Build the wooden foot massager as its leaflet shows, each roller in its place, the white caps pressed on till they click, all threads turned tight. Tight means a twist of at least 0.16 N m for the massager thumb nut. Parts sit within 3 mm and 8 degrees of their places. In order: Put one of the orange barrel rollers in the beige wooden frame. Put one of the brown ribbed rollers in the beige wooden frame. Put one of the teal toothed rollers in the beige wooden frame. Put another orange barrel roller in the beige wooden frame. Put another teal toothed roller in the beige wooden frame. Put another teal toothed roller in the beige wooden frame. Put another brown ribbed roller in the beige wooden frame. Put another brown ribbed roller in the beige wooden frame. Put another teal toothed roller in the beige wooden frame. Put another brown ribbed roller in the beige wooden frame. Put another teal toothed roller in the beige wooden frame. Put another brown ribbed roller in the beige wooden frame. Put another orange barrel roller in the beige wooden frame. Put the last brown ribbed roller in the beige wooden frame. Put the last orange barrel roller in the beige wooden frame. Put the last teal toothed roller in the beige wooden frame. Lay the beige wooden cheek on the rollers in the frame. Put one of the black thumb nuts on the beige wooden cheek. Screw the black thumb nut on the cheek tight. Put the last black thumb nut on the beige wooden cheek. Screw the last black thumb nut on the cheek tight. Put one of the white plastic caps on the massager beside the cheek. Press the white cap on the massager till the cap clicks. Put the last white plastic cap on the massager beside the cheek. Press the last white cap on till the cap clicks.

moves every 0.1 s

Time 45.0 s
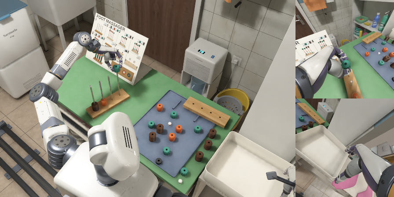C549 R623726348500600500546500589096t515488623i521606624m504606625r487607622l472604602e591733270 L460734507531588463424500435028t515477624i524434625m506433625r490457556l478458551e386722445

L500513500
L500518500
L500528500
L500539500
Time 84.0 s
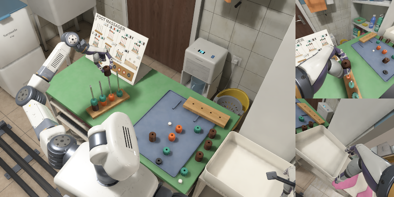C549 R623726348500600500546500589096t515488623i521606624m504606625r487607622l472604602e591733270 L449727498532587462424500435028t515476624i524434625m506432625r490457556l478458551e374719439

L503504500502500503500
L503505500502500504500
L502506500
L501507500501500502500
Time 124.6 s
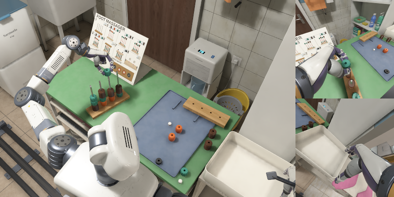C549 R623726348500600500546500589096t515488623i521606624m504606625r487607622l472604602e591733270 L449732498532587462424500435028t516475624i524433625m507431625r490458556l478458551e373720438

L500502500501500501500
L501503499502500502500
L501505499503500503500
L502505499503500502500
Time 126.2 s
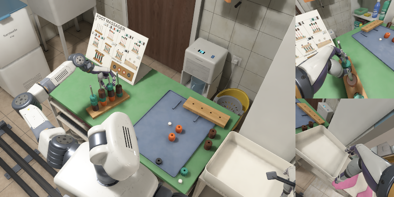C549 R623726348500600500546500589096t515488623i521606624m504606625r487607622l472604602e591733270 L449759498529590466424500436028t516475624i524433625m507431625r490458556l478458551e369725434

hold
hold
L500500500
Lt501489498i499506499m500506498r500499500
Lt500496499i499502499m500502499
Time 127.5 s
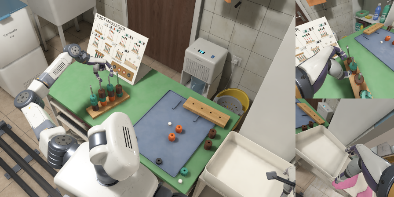C549 R623726348500600500546500589096t515488623i521606624m504606625r487607622l472604602e591733270 L444746504529590466424501435050t515485624i524421626m507421625r490460563l478460557e372723436

L510448499499500500500r500500502l500500502
L529457487r500500502e511487510
L544472480
L553489476499501499500r500500502l500500501
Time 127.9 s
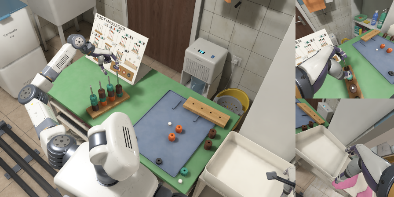C549 R623726348500600500546500589096t515488623i521606624m504606625r487607622l472604602e591733270 L456731499529589466424500435050t515486624i523421626m507421625r490460565l478460558e376719440

L556498474
L556506474
L556510474l501501501
L555514475
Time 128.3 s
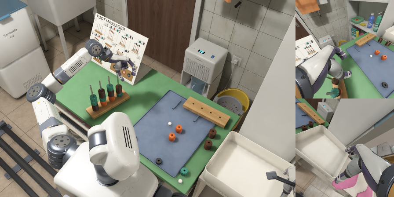C549 R623726348500600500546500589096t515488623i521606624m504606625r487607622l472604602e591733270 L478734490529589465423500436050t515486624i523421626m507421625r490460566l479461559e383721444

L555516475e523506511
L554518475499499499500e523506510
L553518475
L554519474
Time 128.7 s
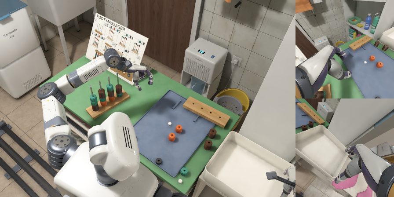C549 R623726348500600500546500589096t515488623i521606624m504606625r487607622l472604602e591733270 L500741480530588464424500435050t515486624i523421626m507421625r490460566l479461560e393724449

L554519475
L555519475
L555519475499500499500
L555519475e541508506
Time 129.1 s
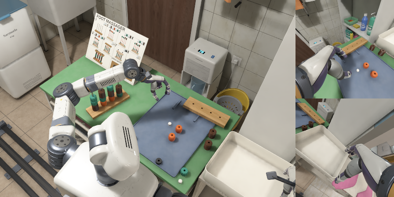C549 R623726348500600500546500589096t515488623i521606624m504606625r487607622l472604602e591733270 L521748470531588463423500436050t515486624i523421626m507421625r490460566l479461560e408728453

L553519475
L553519475
L554519475
L555519475500500499500
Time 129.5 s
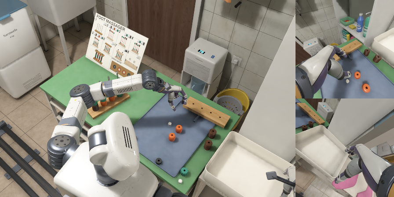C549 R623726348500600500546500589096t515488623i521606624m504606625r487607622l472604602e591733270 L543755461531588463423500436050t515486624i523421626m507421625r490460566l479461560e426732454

L554519475e548507494
L553519475e548504492
L553518475500500500500
L554518475
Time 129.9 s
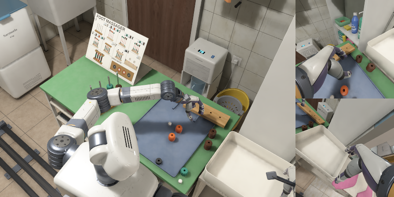C549 R623726348500600500546500589096t515488623i521606624m504606625r487607622l472604602e591733270 L564763451531587462423500436050t515486624i523421626m507421625r490460566l479461560e445734451

L554519475499500499500
L549522478
L541525481
L526526488
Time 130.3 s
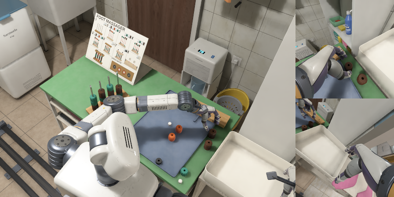C549 R623726348500600500546500589096t515488623i521606624m504606625r487607622l472604602e591733270 L582771443531587461423499436050t515486624i523421626m507421625r490460566l479461560e463737443

L513526495
L503518500
hold
hold
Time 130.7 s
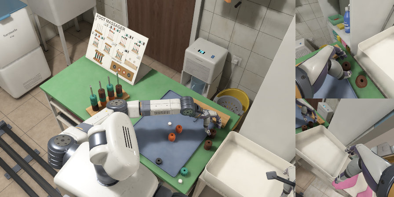C549 R623726348500600500546500589096t515488623i521606624m504606625r487607622l472604602e591733270 L584777442532587462423500436050t515486624i523421626m507421625r490460566l479461560e467740440

hold
hold
L500508500t500495500i500505500m500505500
L500514500e499504498
L500517500i500505500m500505500e500504498
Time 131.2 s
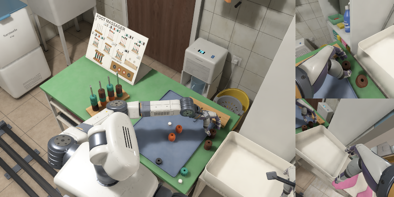C549 R623726348500600500546500589096t515488623i521606624m504606625r487607622l472604602e591733270 L584780442532587462423500436043t516482624i523424626m507425625r490460566l479461560e467741439

L500511500t499496500i500506500m500505500
L500507500t499496500i500506500m500505500
Lt500496500i500506500m500505500
Lt500496500i500506500m500505500
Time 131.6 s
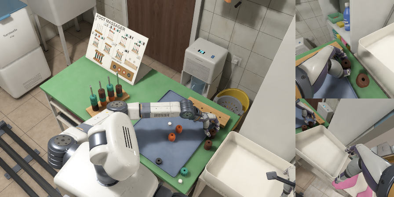C549 R623726348500600500546500589096t515488623i521606624m504606625r487607622l472604602e591733270 L584783442532587462423500436033t515478625i524431626m507430625r490460566l479461560e467742439

Lt500499500i500506500m500505500
Lt500497499i500502499m500501499
Lt501491498i500503499m499502499r500499498l500500499
Lt501484496i499505498m499504498r500500497l500500497
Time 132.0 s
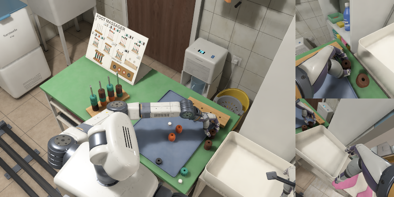C549 R623726348500600500546500589096t515488623i521606624m504606625r487607622l472604602e591733270 L584783442532587462423500436031t515478624i524433626m507432625r490460566l479461560e467742439

L500498500t502484497i499507498m499506498l501500497
L500490500i499508498m500507498r500500497
L498479501r500500497l501499497
L491468505t501486497
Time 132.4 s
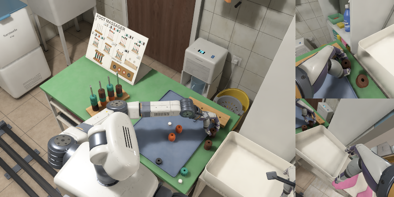C549 R623726348500600500546500589096t515488623i521606624m504606625r487607622l472604602e591733270 L584779442532587462423500436029t515476624i524433625m506432625r490460562l479461556e466741440

L481463510r500500497
L467466518r500500497l500500498
L457472523e459490522
L451476526r500499497l500500498e453489522
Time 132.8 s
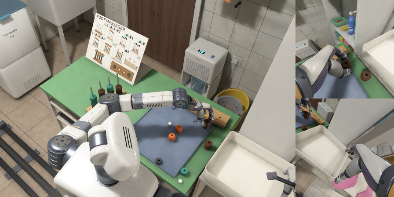C549 R623726348500600500546500589096t515488623i521606624m504606625r487607622l472604602e591733270 L573767448532587462423500436029t515476624i524433625m506432625r490460559l479460553e456736446

L450476527
L450477526
L450477526r499499499l500499499
L451477526
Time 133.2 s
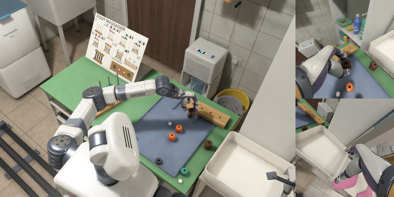C549 R623726348500600500546500589096t515488623i521606624m504606625r487607622l472604602e591733270 L553758458532587462423500436029t515476624i524433625m506432625r490459557l479460552e438733452

L451477527
L451478527r500498499l500499499
L451477527e458489502
L450478526e460487501
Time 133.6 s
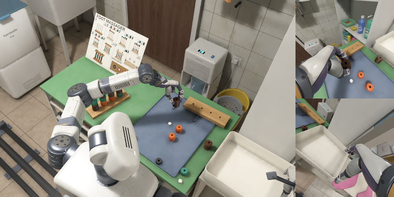C549 R623726348500600500546500589096t515488623i521606624m504606625r487607622l472604602e591733270 L534749468532587462423500436029t515476624i524433625m506432625r490457556l478458551e421730454

L451479526
L451481526
L450481528
L449483528
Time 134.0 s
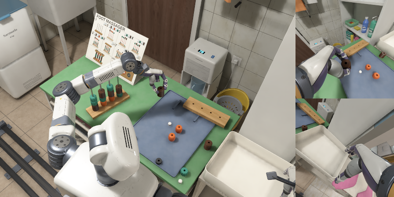C549 R623726348500600500546500589096t515488623i521606624m504606625r487607622l472604602e591733270 L514741478532587462423500436029t515476624i524433625m506432625r490457556l478458551e407726453

L449484527
L449485527
L449485527e473490492
L449485527
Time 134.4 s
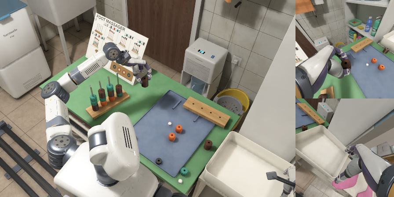C549 R623726348500600500546500589096t515488623i521606624m504606625r487607622l472604602e591733270 L494735489532587462423500436029t515476624i524433625m506432625r490457556l478458551e395723450

L449484527
L450484527
L449484528
L451485527
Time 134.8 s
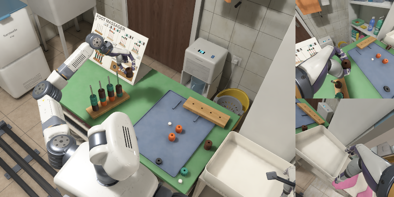C549 R623726348500600500546500589096t515488623i521606624m504606625r487607622l472604602e591733270 L474728499532587462423500436029t515476624i524433625m506432625r490457556l478458551e389720447

L454488524
L467497517
L479505511
L491508505
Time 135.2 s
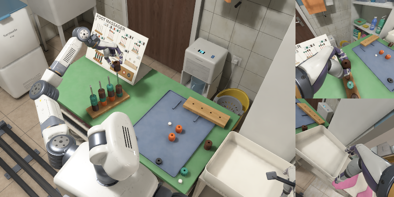C549 R623726348500600500546500589096t515488623i521606624m504606625r487607622l472604602e591733270 L460726506532587462423500436029t515476624i524433625m506432625r490457556l478458551e387718447

hold
hold
hold
L501502501501499501500
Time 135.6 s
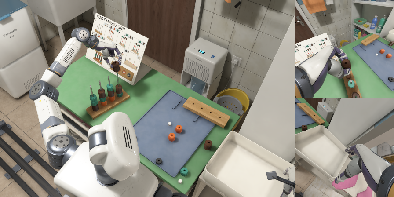C549 R623726348500600500546500589096t515488623i521606624m504606625r487607622l472604602e591733270 L459727507532587462423500436029t515476624i524433625m506432625r490457556l478458551e387719446

L502505501502499502500
L502508501502500502500
L502509500
L501511500e497502498
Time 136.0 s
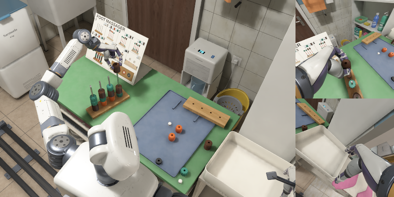C549 R623726348500600500546500589096t515488623i521606624m504606625r487607622l472604602e591733270 L460730507530588464423500436029t515476624i524433625m506432625r490457556l478458551e386719446

L500515500e495503497
L499525500e494508496
L500537500e493513494
L500546501
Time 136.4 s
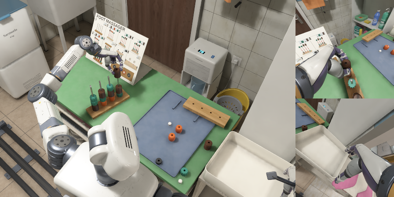C549 R623726348500600500546500589096t515488623i521606624m504606625r487607622l472604602e591733270 L460742507530588464423500436029t515476624i524433625m506432625r490457556l478458551e384722445

L500550500
L500543500
L500531500
L500516500
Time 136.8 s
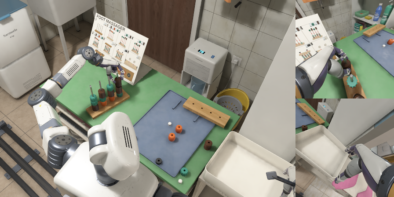C549 R623726348500600500546500589096t515488623i521606624m504606625r487607622l472604602e591733270 L460757507530588463423500436029t515476624i524433625m506432625r490457556l478458551e383728443

hold
L500500500
hold
Lt502486497i498509498
hold
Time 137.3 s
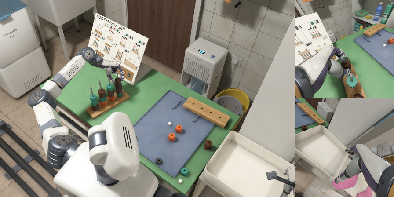C549 R623726348500600500546500589096t515488623i521606624m504606625r487607622l472604602e591733270 L460758507530588464423500436029t515476624i524433626m506432625r490457556l478458551e383729442

L500500500t501489498i499507498m500505498
Lt500496499i500502499m500502499
L500501500t500501500i501499500m500499500
L500500500t500503500i500496500m500496500
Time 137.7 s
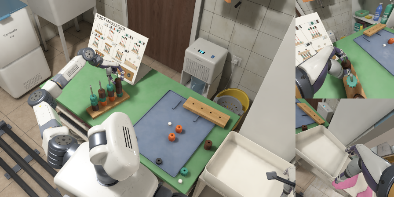C549 R623726348500600500546500589096t515488623i521606624m504606625r487607622l472604602e591733270 L460758507530588464423500436032t515478624i524432625m506431625r490457556l478458551e383729442

L499498501t500504500i500495500m500494500
L495490506t500509500i500489500m500490500r500502504l500501504
L492482512t500506500i500491500r500501503l500501503
L492474522i500494500m500495500r500502507l501502506
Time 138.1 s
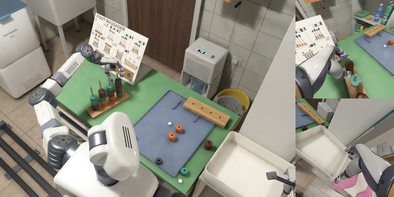C549 R623726348500600500546500589096t515488623i521606624m504606625r487607622l472604602e591733270 L457753510530588464423500436049t515485624i524421625m506422625r490458559l478459554e384728443

L499472529i500499500r500500504l500500503
L519477530r500500504l500500503
L540487523500501501500r500500502l500500502
L552498503500502501500r500500502e534494512
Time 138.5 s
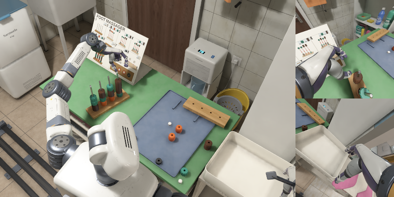C549 R623726348500600500546500589096t515488623i521606624m504606625r487607622l472604602e591733270 L466745521530588463423500437050t515486624i524421625m506421625r490459564l478460558e399723451

L552506482500502500500
L546513465r500500502l501500501
L542515458500501499500r500501501
L541516456r500501501
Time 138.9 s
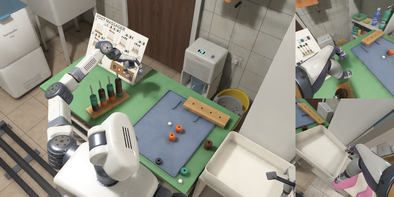C549 R623726348500600500546500589096t515488623i521606624m504606625r487607622l472604602e592733270 L485750508529588463422500438050t515486624i524421625m506421625r490459566l479460559e400726451

L542516456499501499500l500501501
L543516456e501510498
L542516456499502499500e504508499
L541515457
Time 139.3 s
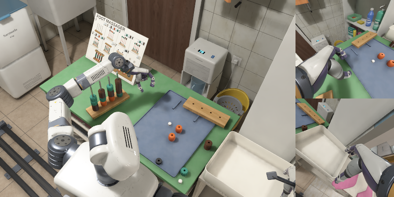C549 R623726348500600500546500589096t515488623i521606624m504606625r487607622l472604602e591733270 L501756491529587461420500439050t515486624i524421625m506421625r490460566l478461560e400731450

L540516456
L541516457500501500500
L542516456
L542516456499501500500
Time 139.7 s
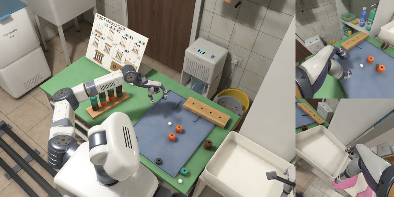C549 R623726348500600500546500589096t515488623i521606624m504606625r487607622l472604602e591733270 L518762474529587461420500440050t515486624i524421625m506421625r490460566l478461560e406735451

L542516456499501499500
L541516456
L541516458500501499500e530509500
L537519461500502500500
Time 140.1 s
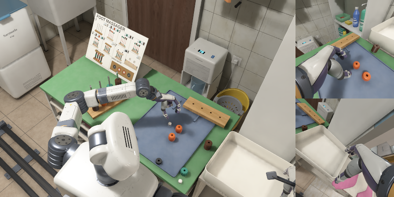C549 R623726348500600500546500589096t515488623i521606624m504606625r487607622l472604602e591733270 L534769457529587460419500442050t515486624i524421625m506421625r490460566l478461560e417740451

L532521467
L521525477
L510524489
L502517498
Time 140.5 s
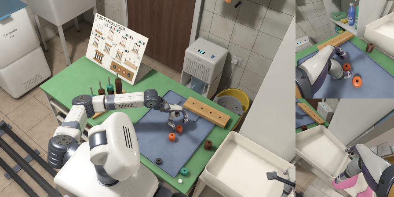C549 R623726348500600500546500589096t515488623i521606624m504606625r487607622l472604602e591733270 L542778449528587459418500442050t515486624i524421625m506421625r490460566l478461560e425744449

hold
L500501500
hold
hold
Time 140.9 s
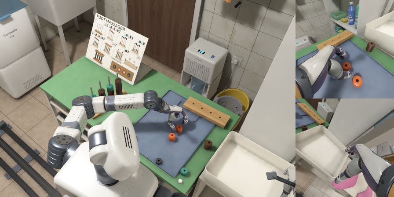C549 R623726348500600500546500589096t515488623i521606624m504606625r487607622l472604602e591733270 L542779449528587459418500442050t515486624i524421625m506421625r490460566l478461560e425745449

L499507500t500495500i500505500m500505500
L499514499
L499517499t500495500i500505500m500505500
L500513499500500499500t500496500i500505500m500505500
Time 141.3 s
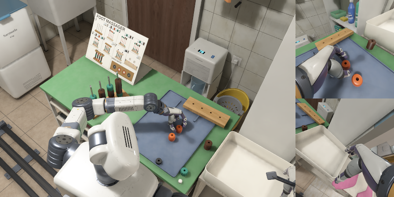C549 R623726348500600500546500589096t515488623i521606624m504606625r487607622l472604602e591733270 L541784449528587459418500442040t515481624i524427625m506426625r490460566l478461560e425747448

Lt500496500i500505500m500505500
Lt500496500i500506500m500505500
L500500501t500496500i500506500m500505500
Lt500496500i500506500m500505500
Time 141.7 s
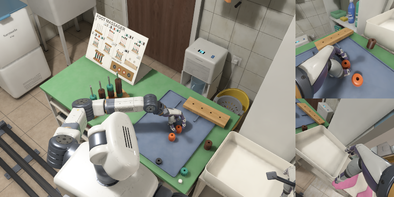C549 R623726348500600500546500589096t515488623i521606624m504606625r487607622l472604602e591733270 L541785449529587459418500442030t515477625i524434626m506431626r490460566l478461560e424748447

Lt500501500i500506500m500499500
Lt500498500i500501500m500501500
Lt500492499i499502499m500504499r500500499l500500499
L499499500t501486497i499504498m500507498r500500497l501500497
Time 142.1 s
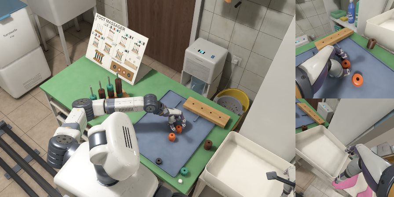C549 R623726348500600500546500589096t515488623i521606624m504606625r487607622l472604602e591733270 L542785449529587459418500442028t515477625i524435626m506432626r490460565l478461559e425748447

L500490500t501488497m500505498
L499479501t501488498i499506499m500507498r500500497l501499497
L492468503t500489498r500500497l501499497
L482463507i499507499e484479509
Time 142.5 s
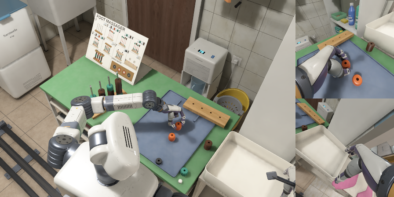C549 R623726348500600500546500589096t515488623i521606624m504606625r487607622l472604602e591733270 L540776450529587459418500442027t515476625i524436626m507432626r490460561l479460555e424746449

L469464513500499500500t500488497i499506498r500500497l500500498
L458470517t501487497r500500497l500500498
L452474520499499500500t501486496i499506498m499508497l500500498
L451475520t501484496i499507498r500499498l500499498
